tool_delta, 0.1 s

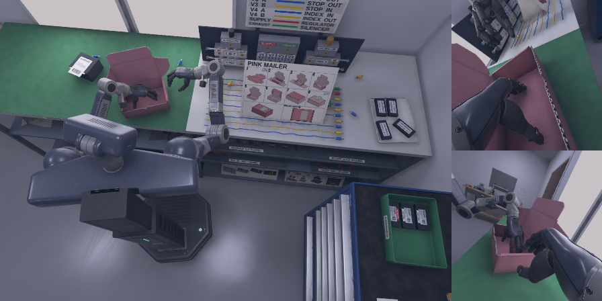R -263 1169 829, -54 82 -18, -82 -48 29, 38, tips 15 21 124, 21 74 126, 3 74 125, -12 75 121, -28 77 109. L -438 1276 806, 2 100 2, -90 3 -43, 96, tips 16 14 122, 21 -105 125, 5 -106 124, -12 -107 122, -27 -101 104. Base. Camera 2140, -1 92 38, 100 1 0

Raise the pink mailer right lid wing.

R491492481489510525507t500494500i500504500m501504500r500503500l500504500 L501503518497502500499t499496501i500499500m499499502r500500500l499497498 B500500500
